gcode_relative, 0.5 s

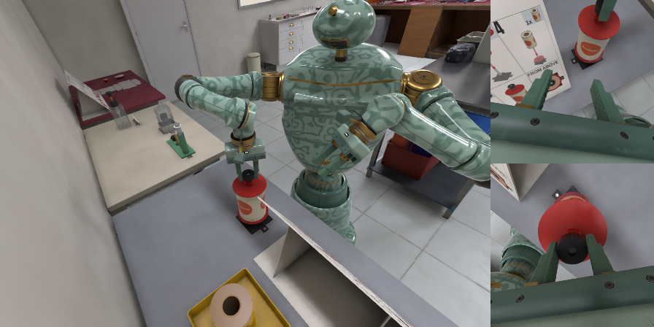R 450 -222 980, 0 0 -100, 44 -90 0, 39. L 422 -12 1033, 31 -64 -70, -94 -32 -12, 56. Base. Camera 938 -3 1457, -71 -32 -63, -34 94 -10

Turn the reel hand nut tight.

T1 G91 G1 X-0.1 Y0.0 Z-0.4 A-0.1 B-0.1 C-64.2 S29.0
